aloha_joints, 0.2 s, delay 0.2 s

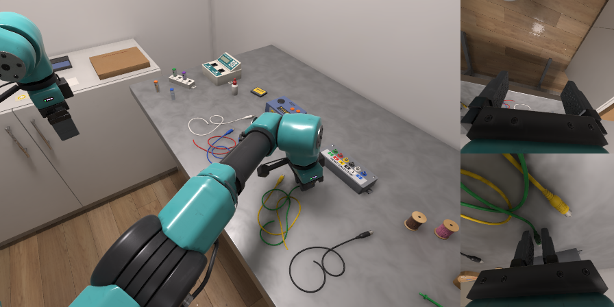R joints -18 80 28 -31 68 48, 890 -39 20, 25 -9 -96, 37 93 1, 17. L joints 1 8 121 -26 53 15, 458 374 184, 0 0 -100, 0 100 0, 94. Camera 466 -251 567, 44 55 -72, 78 -63 0
[0.024, 0.146, 2.116, -0.445, 0.921, 0.256, 1.00, -0.307, 1.404, 0.486, -0.537, 1.181, 0.833, 0.18]

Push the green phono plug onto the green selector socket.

[0.024, 0.146, 2.116, -0.445, 0.921, 0.256, 1.00, -0.304, 1.405, 0.500, -0.540, 1.166, 0.839, 0.18]
